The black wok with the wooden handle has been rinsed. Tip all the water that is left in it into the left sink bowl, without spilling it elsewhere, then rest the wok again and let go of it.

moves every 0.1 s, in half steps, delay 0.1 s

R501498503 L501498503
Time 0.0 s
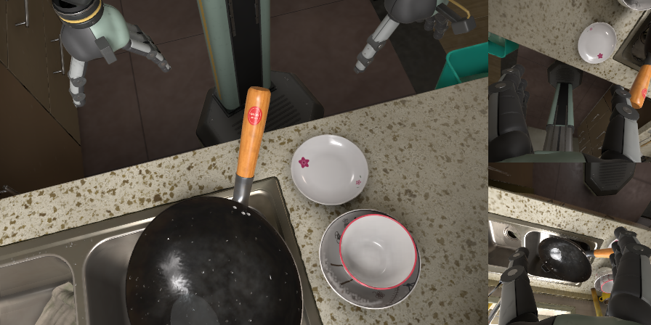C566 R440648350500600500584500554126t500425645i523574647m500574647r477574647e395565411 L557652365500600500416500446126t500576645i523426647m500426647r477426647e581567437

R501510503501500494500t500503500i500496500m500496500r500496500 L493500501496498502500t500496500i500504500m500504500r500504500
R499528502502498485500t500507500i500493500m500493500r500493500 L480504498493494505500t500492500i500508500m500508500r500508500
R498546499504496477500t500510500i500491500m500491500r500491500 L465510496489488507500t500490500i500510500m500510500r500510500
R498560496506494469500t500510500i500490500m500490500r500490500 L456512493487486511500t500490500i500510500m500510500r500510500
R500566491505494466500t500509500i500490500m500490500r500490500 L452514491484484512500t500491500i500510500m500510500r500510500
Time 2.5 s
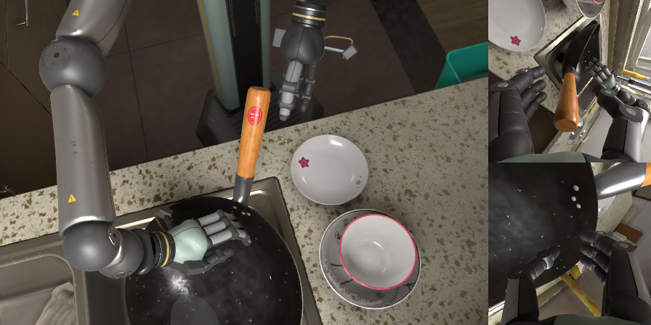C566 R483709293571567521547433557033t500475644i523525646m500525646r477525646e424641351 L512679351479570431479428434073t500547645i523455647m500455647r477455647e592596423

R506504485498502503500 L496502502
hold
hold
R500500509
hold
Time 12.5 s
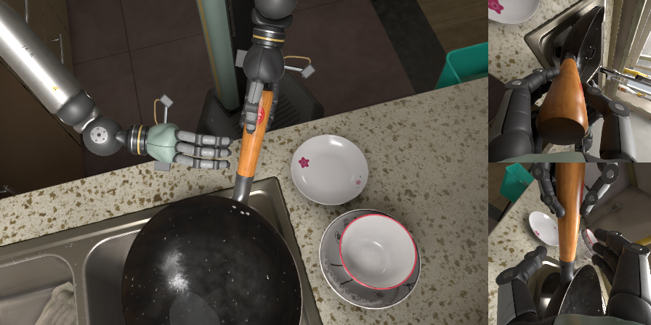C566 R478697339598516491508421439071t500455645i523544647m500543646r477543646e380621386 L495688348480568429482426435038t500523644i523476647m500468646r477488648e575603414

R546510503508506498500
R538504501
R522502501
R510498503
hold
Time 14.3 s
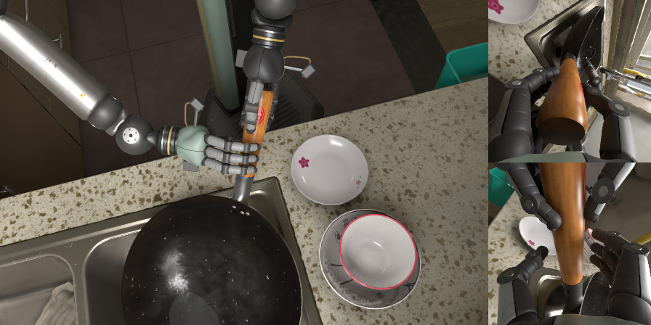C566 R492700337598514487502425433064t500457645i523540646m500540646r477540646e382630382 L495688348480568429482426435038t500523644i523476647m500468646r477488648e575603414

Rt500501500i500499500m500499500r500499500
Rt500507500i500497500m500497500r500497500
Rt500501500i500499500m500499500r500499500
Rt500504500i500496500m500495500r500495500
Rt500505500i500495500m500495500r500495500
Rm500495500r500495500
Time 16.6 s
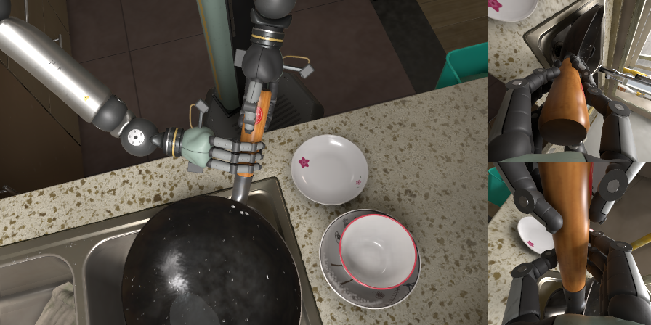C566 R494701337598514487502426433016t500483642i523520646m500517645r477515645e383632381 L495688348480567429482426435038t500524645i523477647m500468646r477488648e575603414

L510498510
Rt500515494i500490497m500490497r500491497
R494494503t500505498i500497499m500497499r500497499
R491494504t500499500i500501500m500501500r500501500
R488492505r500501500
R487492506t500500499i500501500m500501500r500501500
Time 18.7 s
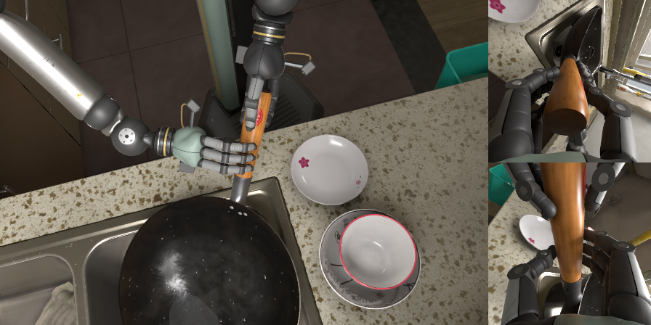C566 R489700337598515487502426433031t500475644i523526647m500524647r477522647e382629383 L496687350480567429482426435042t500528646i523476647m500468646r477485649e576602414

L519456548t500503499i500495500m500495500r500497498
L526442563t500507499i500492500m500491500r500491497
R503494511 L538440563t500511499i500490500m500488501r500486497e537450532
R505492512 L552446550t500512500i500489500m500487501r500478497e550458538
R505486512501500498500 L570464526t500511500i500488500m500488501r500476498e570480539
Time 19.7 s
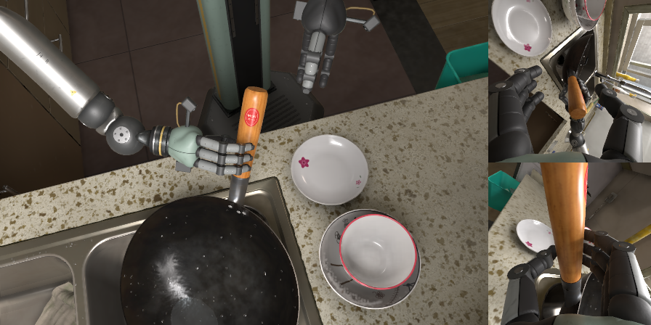C566 R488695335598514487500431428031t500475644i523526647m500524647r477522647e381626384 L524672360480568429482427435094t500551645i523449647m500439647r477449647e604593432

R514408520517496487500 L552504490m500501500e538524522
R513406517519498488500 L535502495i500499500e522512515
R512408516520498486500 L519500499m500502500
R509408512520498486500 Lm500503500
R503410506519496488500
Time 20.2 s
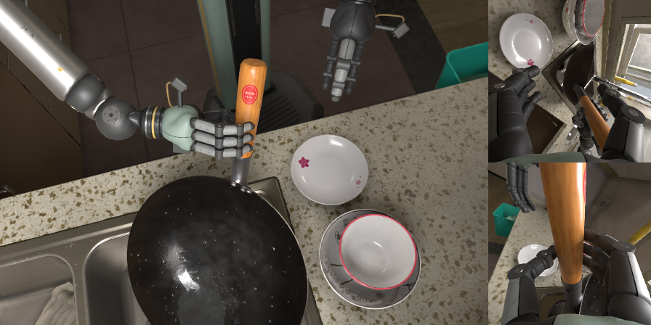C566 R490674337599507489495445416031t500475644i523525647m500524647r477522647e379617388 L535673357480568429482426435097t500554645i523447647m500439647r477447647e613597439

R501410503521496487500 Lm500503500
R498414495523498488500 Lm500503500
R497418489520498489500 Lm500503500
R494420483520496489500 Lm500503500
R490424478522496490500 Lm500503500
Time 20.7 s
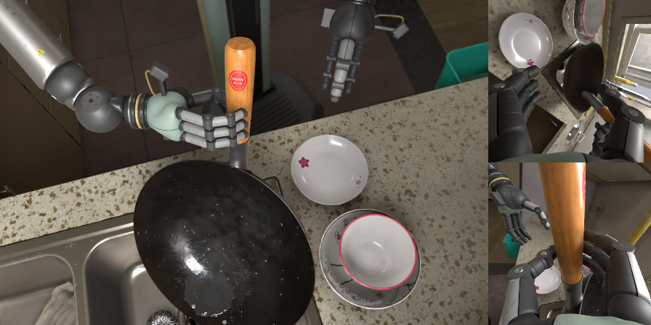C566 R488654333600500492492465407031t500475644i523525647m500523647r477522647e377610394 L535673357480568429482426435093t500554645i523447647m500444647r477447647e613597439

R485430473522498490500 Lm500503500
R484434472522498490500
R489446480516498493500e493526505
R495460488507498495500e488546509
R497468494505500496500e487552511
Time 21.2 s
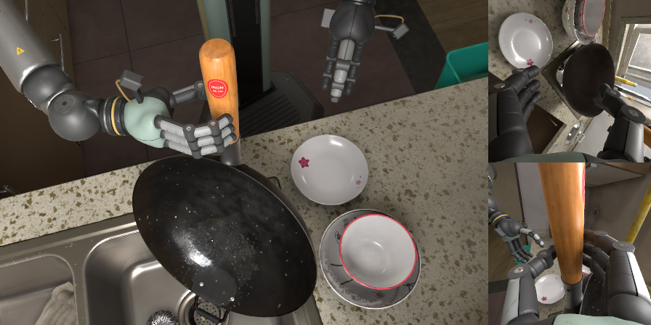C566 R484641325600496493492483402031t500475644i523525647m500523647r477522647e376612396 L534673357480568429482426435090t500555645i523447647m500446647r477447647e613597438

R497472494505500496500e490552506
R498474492505498496500e498548503
R498474492505498496500e498548499
R498474492505500496500e500544500
R496476491506500497500e504548498
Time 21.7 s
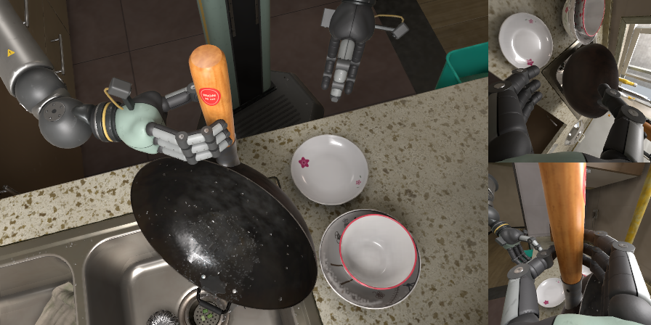C566 R483637321600493494493489401031t500475644i523525647m500523647r477522647e373625398 L534673357480568429482426435090t500555645i523447647m500447647r477447647e613597438

R494478487506500497500e506550494
R491476483506500497500e509546489
R492476482506498497500e510540487
R492478482506498497500e513534482
R493478484506500497500e513528482
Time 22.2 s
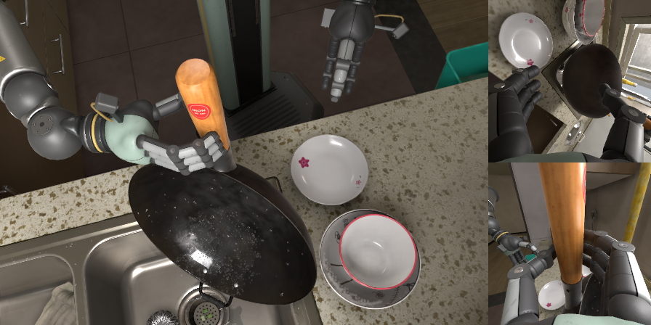C566 R480634315599491494494497400031t500475644i523525647m500523647r477522647e375637397 L534673357480568429482426435090t500555645i523447647m500447647r477447647e613597438

R497482494505500498500e509518489
R500486500
hold
R502490505498500499500
hold
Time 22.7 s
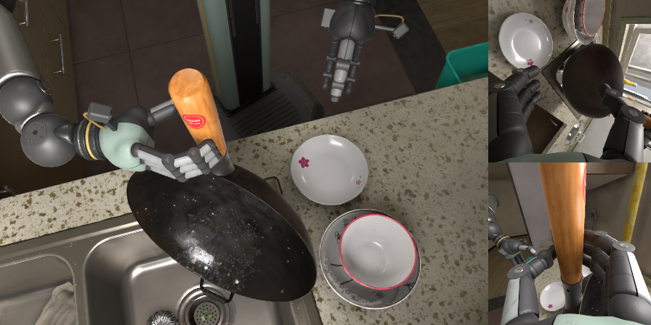C566 R480633313599491494494501400031t500475644i523525647m500523647r477522647e376642395 L535673357480568429482426435090t500555645i523447647m500447647r477447647e613597438

hold
hold
hold
hold
R500490509 L500498504
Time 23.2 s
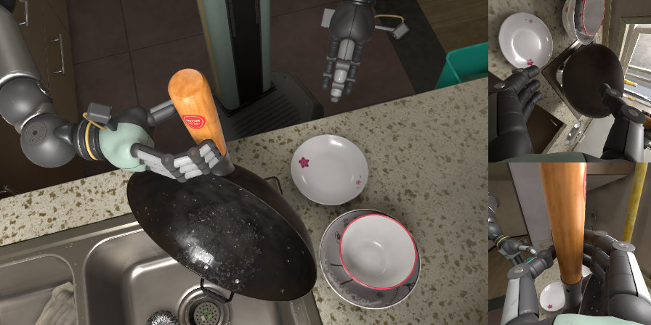C566 R480633313599490494494501400031t500475644i523525647m500523647r477522647e376642395 L534673357480568429482426435090t500555645i523447647m500447647r477447647e613597438

hold
hold
hold
R509496521493502501500
R518502538487502502500
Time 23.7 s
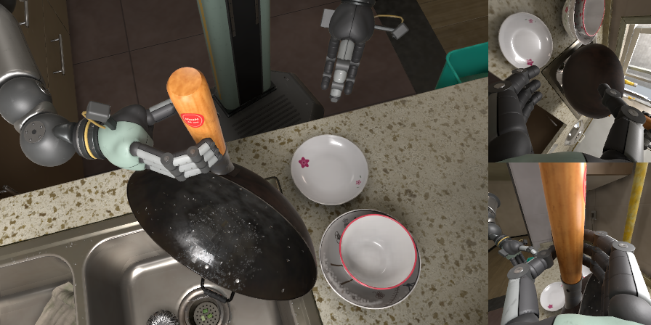C566 R480633313599490494494500400031t500475644i523525647m500523647r477522647e376642395 L534674357480568429482426435090t500555645i523447647m500447647r477447647e613597438

R525514558481502505500 L501496507
R530524572474504509500
R532534578472502509500
R531540575472500509500
R526548568472500509500
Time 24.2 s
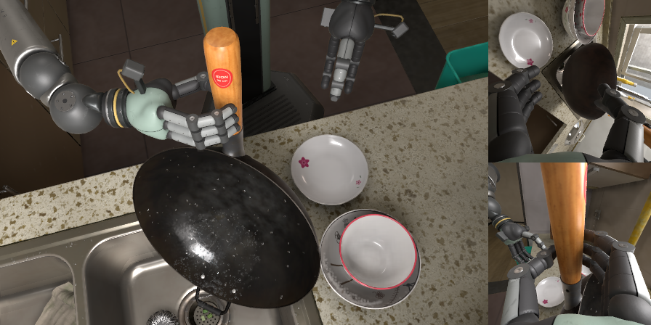C566 R487640330600496494493479402031t500475644i523525647m500523647r477521647e373644404 L534673357480568429482426435090t500555645i523447647m500447647r477447647e613597438

R520554562471500511500e494506527
R516560557471498511500
R513564554471496511500
R513568546472496514500
R512572544472498514500
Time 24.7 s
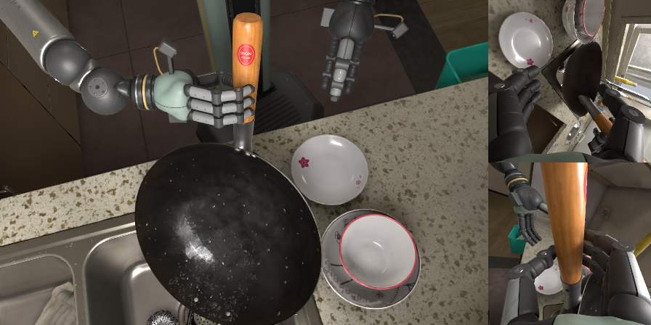C566 R491657345600505496499453412031t500475644i523525647m500523647r477521647e371644411 L534673357480568429482426435090t500555645i523447647m500447647r477447647e613597438

R508574534472498514500e498490499
R506578531472496514500e500492491
R502580524472498516500e502478480
R499580518472498516500e504460465
R498582512472498516500e507450451
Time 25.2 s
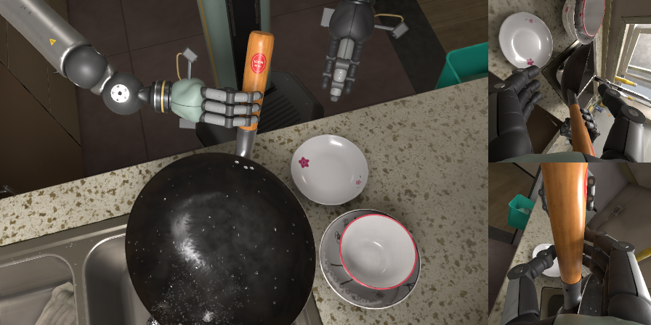C566 R493679352598517495509433427031t500475644i523525647m500523647r477521647e370640411 L534673357480568429482426435090t500555645i523447647m500447647r477447647e613597438

R495580504473498515500e514458443
R494580499473498512500e524470433
R492584491473500510500e530480427
R488582481476502509500e534494427
R485578473477502508500e536506433
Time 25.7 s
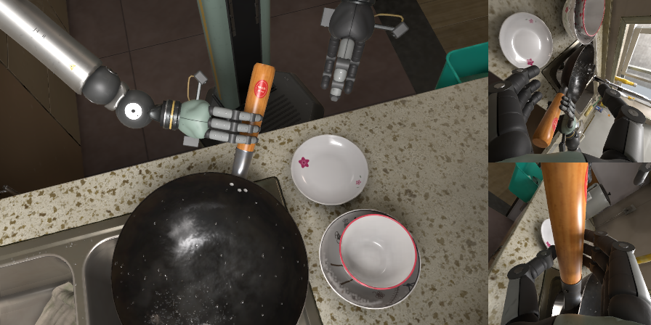C566 R491703351596528491519418445031t500475644i523525647m500523647r477521647e375630395 L534673357480568429482426435090t500555645i523447647m500447647r477447647e613597438

R482570471484500505500
R479560468491500504500
R482552471494500503500
R487542479i500482494r500483495
R493530489
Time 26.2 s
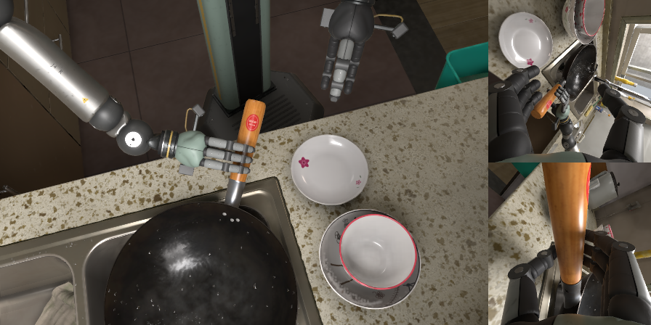C566 R486719341595529488521413456030t500476644i523526647m500524647r477522647e383633381 L534673357480568429482426435090t500555645i523447647m500447647r477447647e613597438

R494520494
R499508502
hold
hold
hold
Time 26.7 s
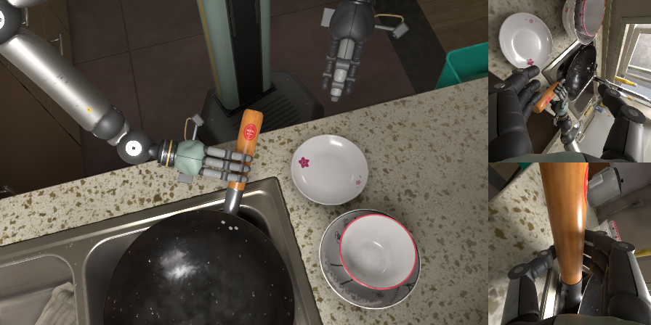C566 R485724339595530488522413456030t500476644i523525647m500523647r477522647e386636378 L534673357480568429482426435090t500555645i523447647m500447647r477447647e613597438

hold
hold
hold
hold
hold
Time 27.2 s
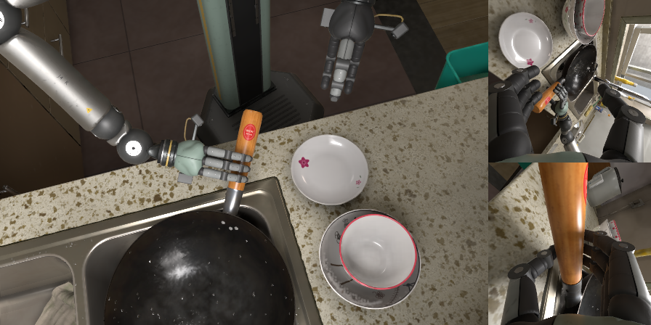C566 R485724339595530487522413456030t500475644i523524646m500523647r477521647e386635378 L534673357480568429482426435090t500555645i523447647m500447647r477447647e613597438

hold
hold
hold
hold
hold
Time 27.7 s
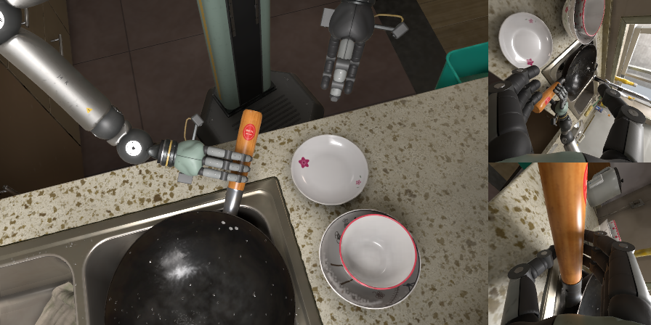C566 R485724339595530487522413456030t500475644i523524646m500523647r477521647e386635378 L534673357480568429482426435090t500555645i523447647m500447647r477447647e613597438

hold
hold
hold
hold
hold
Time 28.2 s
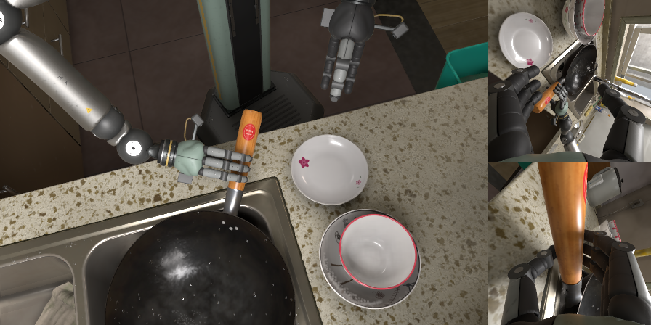C566 R485724339595530487522413456030t500475644i523524646m500523647r477521647e386636378 L534673357480568429482426435090t500555645i523447647m500447647r477447647e613597438

hold
R501496498
R502502492t500522492i500488497m500488497r500487496
Rt500508498i500496499m500496499r500496499
Rt500500499i500501500m500501500r500501500
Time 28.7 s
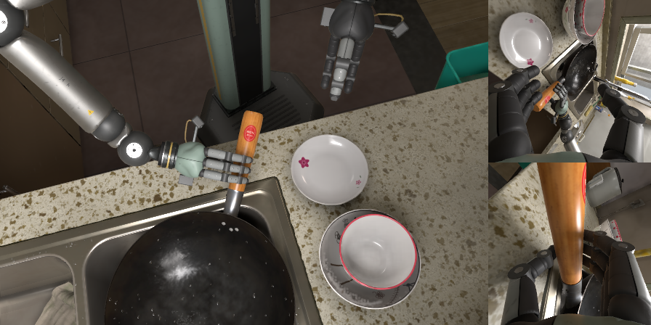C566 R485725339595530488522413456030t500475645i523524646m500523647r477521647e387636377 L534673358480568429482426435090t500555645i523447647m500447647r477447647e613597438

Rt500500499
Rt500500499i500501500m500501500r500501500
Rt500501500i500502500m500501500r500501500
Rt500499500i500504500m500503500r500503500
Rt500495500i500507500m500508500r500508500
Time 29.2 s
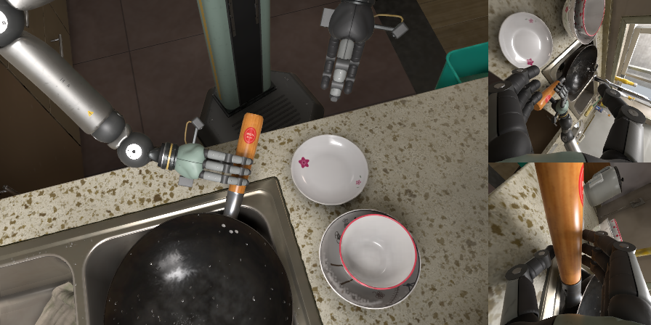C566 R485724338595530488522413455035t500471645i523526647m500524647r477523647e387636377 L534673357480568429482426435090t500555645i523447647m500447647r477447647e613597438

Rt500490500i500509500m500510500r500512500
Rt500490500i500506500
Rt500495500
Rt500499500
R498498503t500501500
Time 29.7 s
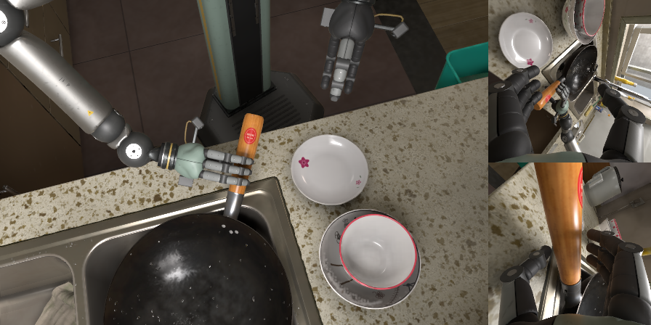C566 R485724338595530488522413455054t500462645i523534647m500534647r477535647e387636377 L534673357480568429482426435090t500555645i523447647m500447647r477447647e613597438

R485492506
R471484507t500499500i500503500m500503500r500502500
R451472509t500495500i500506500m500506500r500505500
R438460513t500492500i500509500m500509500r500509500
R433448513t500491500i500509500m500509500r500509500
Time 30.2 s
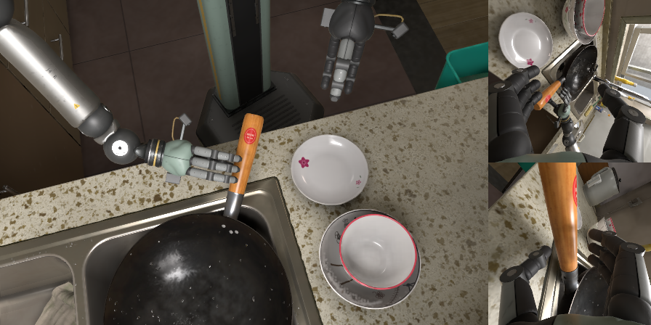C566 R477720339595530488522413455060t500460645i523538647m500538647r477538647e383633381 L534673357480568429482426435090t500555645i523447647m500447647r477447647e613597438

R439442511i500506500
R446438511
R453436510e478460554
R466448508e486466540
R478462506
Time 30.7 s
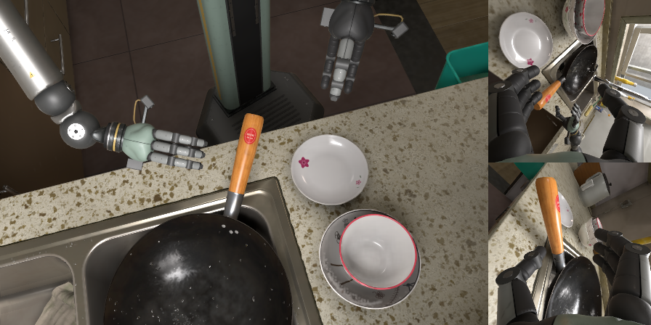C566 R461705341595530488522413455074t500453645i523545647m500545647r477545647e373622399 L534673357480568429482426435090t500555645i523447647m500447647r477447647e613597438

R489478503
hold
hold
hold
hold
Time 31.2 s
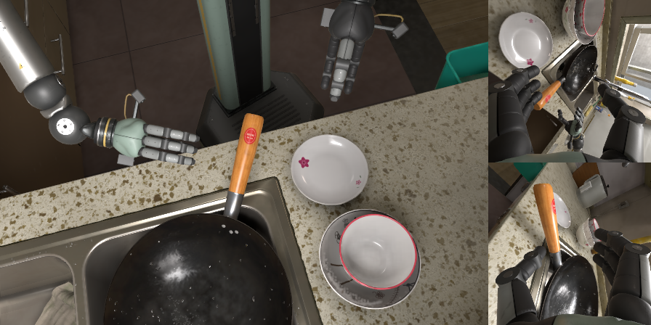C566 R459701341595530488522413455075t500453645i523545647m500545647r477545647e372619403 L534673357480568429482426435090t500555645i523447647m500447647r477447647e613597438

hold
R502500501
R501500498
hold
R501498503
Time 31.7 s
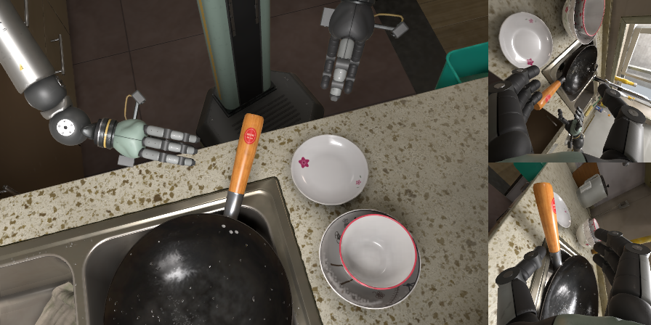C566 R459701341595530488522413455075t500453645i523545647m500545647r477545647e372620403 L534673357480568429482426435090t500555645i523447647m500447647r477447647e613597438

hold
hold
R501498503
hold
hold
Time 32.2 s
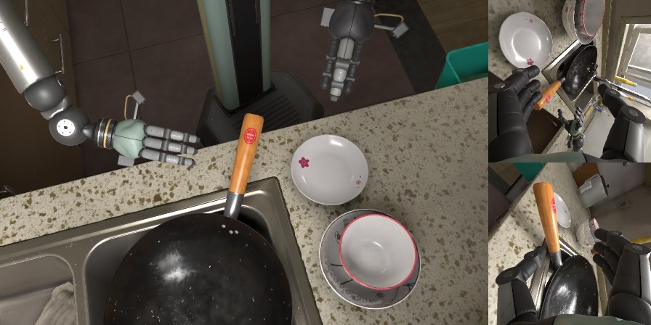C566 R459701341595530488522413455075t500453645i523545647m500545647r477545647e372620403 L534673357480568429482426435090t500555645i523447647m500447647r477447647e613597438

hold
hold
hold
hold
hold
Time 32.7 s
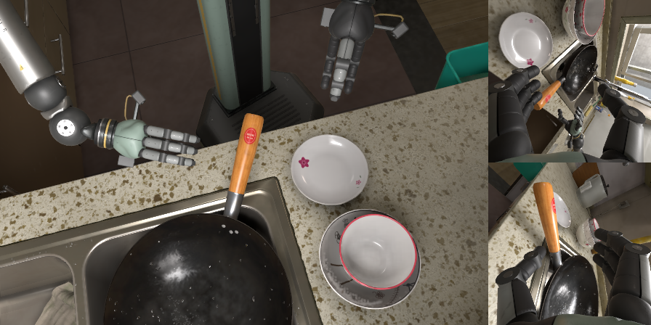C566 R459701341595530488522413455075t500453645i523545647m500545647r477545647e372620403 L534673357480568429482426435090t500555645i523447647m500447647r477447647e613597438

hold
hold
hold
hold
hold
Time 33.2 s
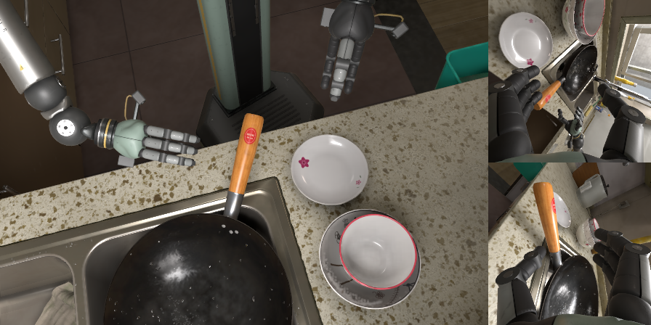C566 R459701341595530488522413455075t500453645i523545647m500545647r477545647e372620403 L534673357480568429482426435090t500555645i523447647m500447647r477447647e613597438

done
